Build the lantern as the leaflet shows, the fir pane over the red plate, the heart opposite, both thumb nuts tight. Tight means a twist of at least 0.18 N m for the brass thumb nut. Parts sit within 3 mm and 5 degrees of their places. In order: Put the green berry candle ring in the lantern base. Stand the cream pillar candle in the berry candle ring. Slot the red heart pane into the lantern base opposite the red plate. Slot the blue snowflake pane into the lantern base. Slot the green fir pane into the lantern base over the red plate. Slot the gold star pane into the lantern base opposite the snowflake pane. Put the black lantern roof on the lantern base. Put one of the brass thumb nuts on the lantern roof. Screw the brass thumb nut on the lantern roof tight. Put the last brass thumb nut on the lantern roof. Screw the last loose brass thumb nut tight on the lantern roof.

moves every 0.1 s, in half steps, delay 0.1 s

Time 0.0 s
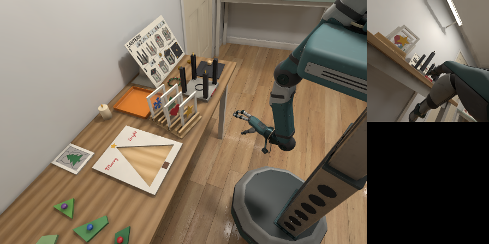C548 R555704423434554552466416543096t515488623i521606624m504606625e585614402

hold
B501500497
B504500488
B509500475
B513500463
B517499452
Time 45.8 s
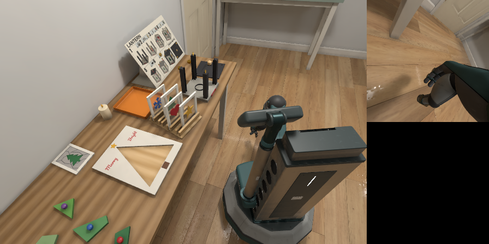C548 R621851515521597489480515597034t515522624i521571625m504571625e615714462

R500528500e499532493
R498522499e499524493
R498514499e499514497
hold
hold
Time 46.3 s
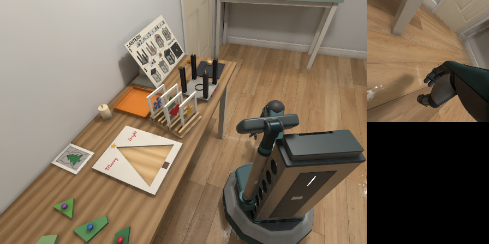C548 R620857515521597489480515597034t515522624i521571625m504571625e615719461

hold
hold
R455504499503490499500
R411506499504480500500
R395506495506476501500
R391506489506474501500
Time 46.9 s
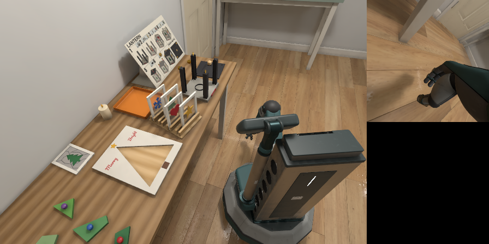C548 R606858515522597495469512594034t515522624i521571625m504571625e607719462

R391508484506474501500
R389508479506474501500
R390508473506474501500
R392508469505474503500
R393506463505476503500
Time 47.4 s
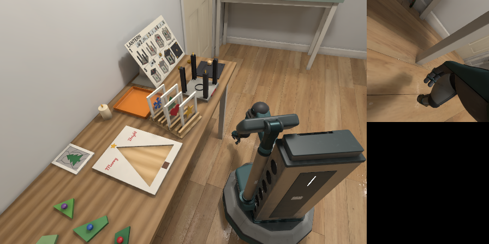C548 R578859509522597506447507584034t515522624i521571625m504571625e591721461

R395506459505476503500
R398506454505474503500
R400508450507474504500
R398510454509474505500
R398512463510476507500
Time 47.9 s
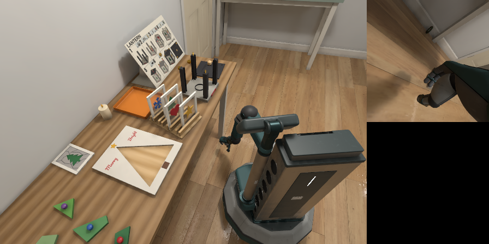C548 R552861498517597517428501570034t515522624i521571625m504571625e574723456

R398514488515480510500
R402516515519484515500
R411518542523490516500
R422518563525494517500
R432520575526498520500
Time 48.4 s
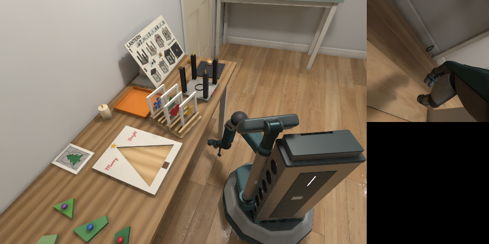C548 R527865505503594535421480558034t515522624i521571625m504571625e563735457

R439518579524500519500
R449516573521500515500
R457514561519500515500
R471510543514500512500
R484506528508500506500
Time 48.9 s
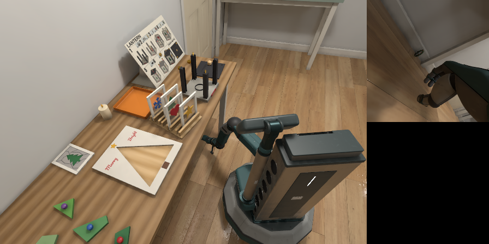C548 R514869522491586551425460553034t515522624i521571625m504571625e559751461

R493502514505500503500
hold
hold
hold
B501500501
B507500507
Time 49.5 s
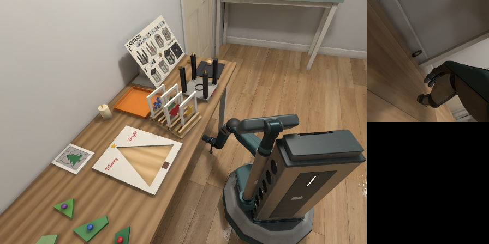C548 R513870524490584553425458552034t515522624i521571625m504571625e559753461

B518500519
B531501534
R498500499 B542502546
B552503555
R498500499 B559503561
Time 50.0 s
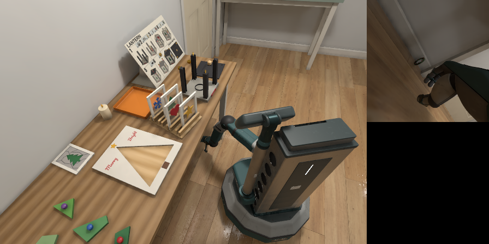C548 R492869528482584551419458541034t515522624i521571625m504571625e546753471

B562504565
B563504567
R500500500500500500500 B561504564
B556503558
B549503551
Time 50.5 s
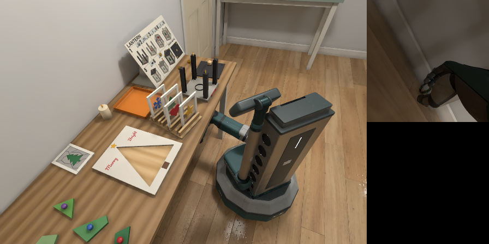C548 R455870528471584545411458521034t515522624i521571625m504571625e521753486

B539502540
B527501527
R501500503 B514501513
R503498504
hold
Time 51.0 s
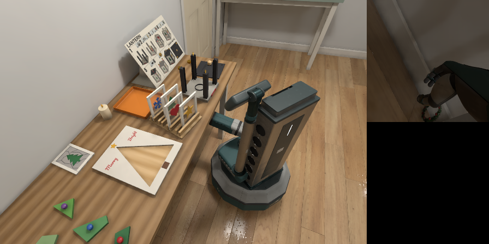C548 R441870527467584543410458513034t515522624i521571625m504571625e511753491

hold
hold
R489504544493508496500 B500500500
R480508587484516492500
R478510603480520490500
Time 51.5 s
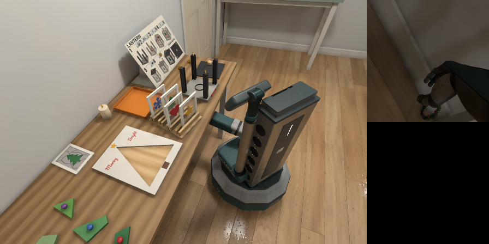C548 R439871536472587540410462520034t515522624i521571625m504571625e513754494

R483510602482520491500
R495506580488516494500
R506502557493510496500
R511500535498506499500
R511502522500504500500
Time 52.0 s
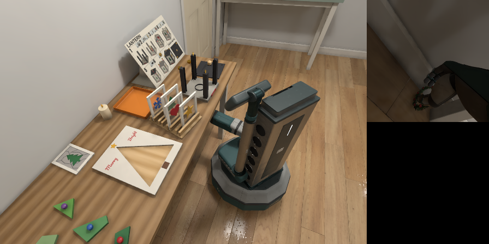C548 R438872554481592534412469535034t515522624i521571625m504571625e516759501

R510500516500504500500
R510500516
R510500516500502500500
R511500514500502500500
R511500514500504500500
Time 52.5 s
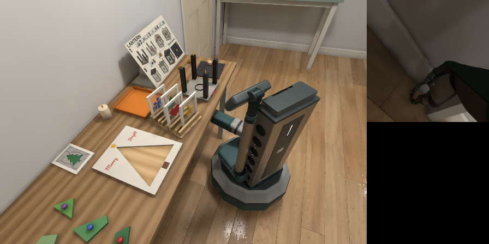C548 R441872558482592534413469538034t515522624i521571625m504571625e517759503

R509500514
R504500509
hold
R502500501
hold
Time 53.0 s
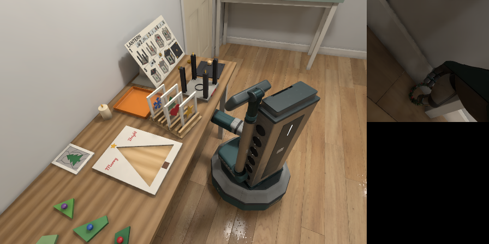C548 R442872560483592534413469539034t515522624i521571625m504571625e518760504

hold
hold
hold
hold
hold
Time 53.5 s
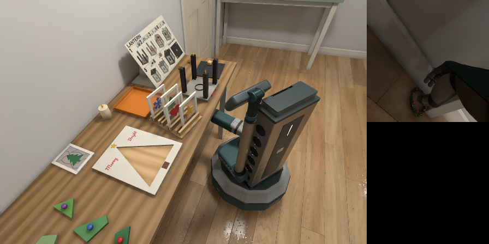C548 R442872560483592534413469539034t515522624i521571625m504571625e518760504

R510512521491506495500t500501500i500501500
R520524540482514491500t500506499i500498500m500499500
R524528549479516489500t500502500m500498500
R524528544481514488500t500506499i500497500m500499500
R517530532487510491500t500499500i500501500m500501500
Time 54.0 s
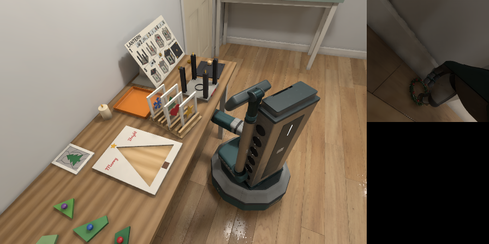C548 R447878569493597522416482551029t515526624i521569625m504570625e521765508

R510530516493506496500i500500501m500500501
R505528507m500499500
R503526504500500500500i500499500m500499500
R502528501
R500524500
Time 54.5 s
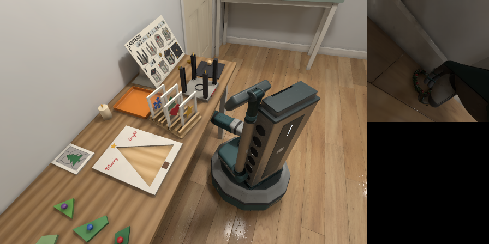C548 R448886571496598519417486554029t515525624i521569625m504569625e521773509

hold
R500504500
hold
R500500500
hold
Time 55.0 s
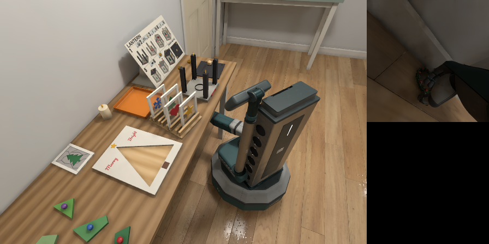C548 R448888571496598519417486553029t515525624i521569625m504569625e522775509

hold
Rt500504500i500495500m500495500
hold
Ri500495500m500495500
Rt500503500i500495500m500495500
Rt500503500i500495500m500495500
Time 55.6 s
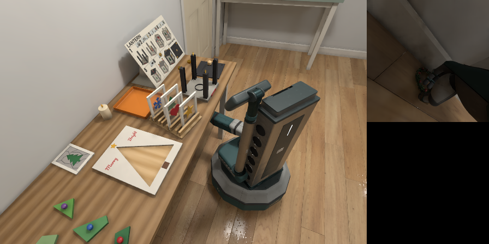C548 R448888571496598519417486553021t515529624i521564625m504564625e522775509

Rt500503500i500495500m500495500
Rt500503500i500495500m500495500
Rt500503500i500495500m500495500
Rt500499500i500498500m500499500
Rt500506499i499496499m500499499
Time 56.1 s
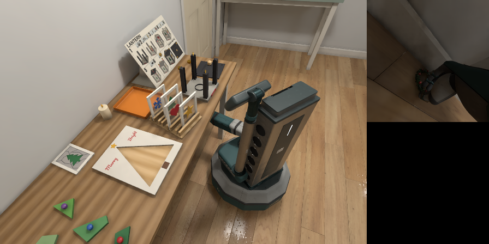C548 R448888571495598519417486553012t515531625i522558626m504558626e522775509

Rt501512496i499493497m500498498
Rt501517495i499491496m500496498
Rm500495498
R500494500i500490496m500494497
R500482500m500494498
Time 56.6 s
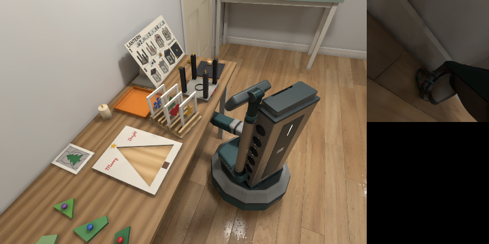C548 R448888571496598519417486553010t515533624i521557625m504559625e521775509

R505466498
R514448494t502515495
R515452492
R509474496
hold
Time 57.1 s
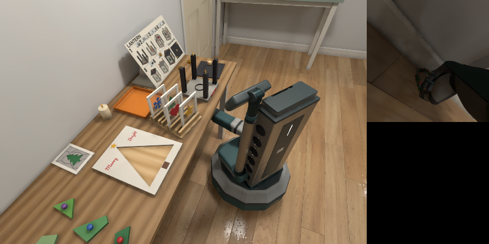C548 R451878569495598520417485554010t515532624i522557625m504558625e522763509

hold
hold
B497500501
R500500500500500500500 B488500504
B475500508
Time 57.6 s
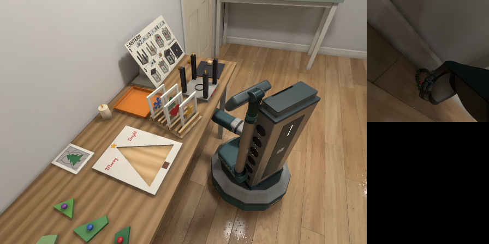C548 R452878567496598519417486553010t515532624i522557625m504558625e523763507

B462500513
B452499517
B444499519
B439499520
B437499520
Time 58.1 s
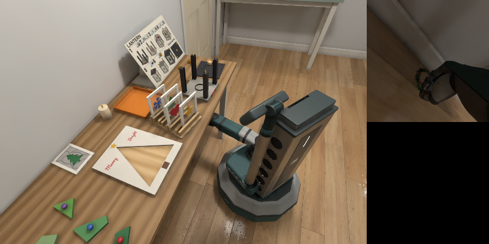C548 R457878536495598519414486548010t515532624i522557625m504558625e532763480

R498498499 B438499520
B442499518
R500500500 B449499516
B460499513
B472500508
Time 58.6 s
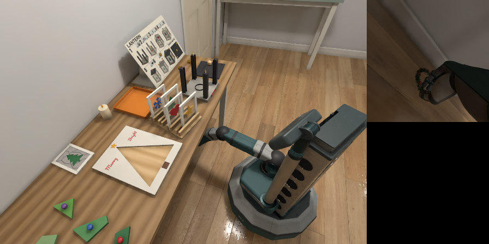C548 R466878502493598519411486542010t515532624i522557625m504558625e544763451

B484500504
hold
hold
hold
hold
